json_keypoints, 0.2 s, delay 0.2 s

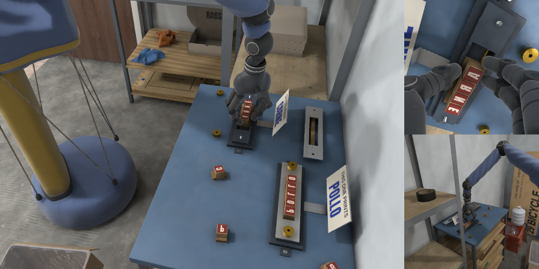R 538 -699 51, -2 4 -100, -95 32 3, 29, tips 0 -27 176, 15 25 178, -15 26 178. Base. Camera 34 -1345 761, 33 63 -70, 88 -47 -1
{"arm": {"points": [540.8, -703.0, 171.1, 561.5, -706.5, 50.4, 514.9, -690.8, 52.0], "thumb": [0.0, -26.5, 176.4], "index": [15.2, 24.5, 177.7], "middle": [-15.2, 26.0, 178.3]}, "base": [0.0, 0.0, 0.000]}

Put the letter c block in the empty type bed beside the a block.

{"arm": {"points": [506.7, -727.0, 220.2, 533.6, -730.7, 99.6, 476.3, -715.9, 100.9], "thumb": [0.0, -31.5, 176.3], "index": [15.2, 30.5, 177.6], "middle": [-15.2, 30.5, 177.5]}, "base": [0.1, -0.1, 0.000]}
